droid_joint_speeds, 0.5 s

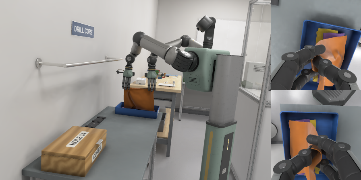R joints 117 0 -117 90 -63 33 47, 486 43 219, -10 -1 -99, -68 73 7, 0, tips 0 -5 144, 23 -6 144, 0 10 150, -23 -5 144. L joints 114 15 -129 73 -71 28 -82, 638 188 216, 0 10 -99, 69 -72 -8, 0, tips 0 3 144, 23 7 143, 0 -12 150, -23 2 144. Torso joints 783. Base. Camera -808 1428 534, 72 -67 -17, -67 -74 7

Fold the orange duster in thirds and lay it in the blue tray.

[-0.01, -0.01, 0.00, 0.01, 0.00, -0.01, 0.01, 1.00, 0.000, 0.000, 0.000, 0.000, 0.000, 0.000, 0.000, 0.000, 0.000, 0.000, 0.000, 0.000, 0.00, 0.02, 0.00, 0.02, 0.01, -0.02, 0.01, 1.00, 0.000, 0.000, 0.000, 0.000, 0.000, 0.000, 0.000, 0.000, 0.000, 0.000, 0.000, 0.000, 0.000, 0.000, 0.000, 0.000]
